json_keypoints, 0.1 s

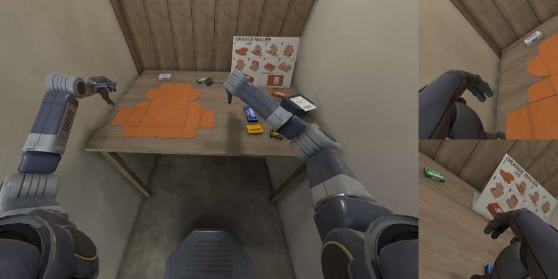R 736 -107 131, 34 -6 -94, 92 -19 34, 66, tips 15 6 125, 24 87 125, 7 88 125, -10 40 66, -21 39 59. L 682 454 158, 36 10 -93, -91 -20 -37, 57, tips 15 -11 124, 24 -83 126, 6 -83 125, -10 -40 66, -21 -39 60. Base. Head 0 50. Camera 111 1 525, 64 0 -77, 0 -100 0
{"right": {"points": [695.5, -100.4, 243.4, 696.5, -99.0, 115.9, 776.0, -115.6, 145.7], "thumb": [14.9, 6.0, 124.6], "index": [24.0, 87.2, 125.4], "middle": [6.7, 87.7, 125.4], "ring": [-9.8, 40.1, 66.2], "little": [-21.4, 39.0, 59.4]}, "left": {"points": [638.5, 441.6, 269.1, 646.8, 446.5, 143.5, 716.6, 461.9, 172.3], "thumb": [15.2, -10.6, 124.3], "index": [23.8, -82.6, 125.6], "middle": [6.0, -82.7, 125.4], "ring": [-10.1, -40.2, 66.0], "little": [-21.4, -39.3, 59.9]}, "base": [0.0, 0.0, 0.000], "head": [0.001, 0.870]}

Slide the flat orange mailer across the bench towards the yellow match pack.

{"right": {"points": [712.8, -55.0, 244.8, 728.1, -55.7, 118.1, 804.4, -68.9, 157.1], "thumb": [15.0, 5.3, 124.6], "index": [24.0, 87.4, 125.4], "middle": [6.7, 87.9, 125.4], "ring": [-9.8, 40.1, 65.7], "little": [-20.6, 39.0, 59.8]}, "left": {"points": [681.3, 443.4, 263.0, 699.9, 450.9, 138.5, 766.5, 468.8, 173.6], "thumb": [15.3, -10.4, 124.3], "index": [23.7, -82.8, 125.6], "middle": [6.8, -83.4, 125.4], "ring": [-10.0, -40.2, 65.6], "little": [-21.1, -39.3, 60.1]}}
